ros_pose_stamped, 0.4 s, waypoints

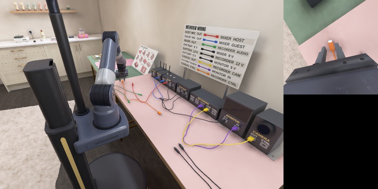R 352 558 850, 10 41 -91, 97 -26 -1, 32. Base. Camera -42 -670 1429, 38 77 -51, 89 -45 -1
pose: {position: {x: 0.3524, y: 0.5577, z: 0.8499}, orientation: {x: -0.775, y: -0.594, z: -0.169, w: 0.135}}
gripper: {position: 0.0316}
base: {forward: 0.0000, left: 0.0000, turn_left: 0.000}

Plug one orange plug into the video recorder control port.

pose: {position: {x: 0.3525, y: 0.5574, z: 0.8345}, orientation: {x: -0.775, y: -0.593, z: -0.169, w: 0.135}}
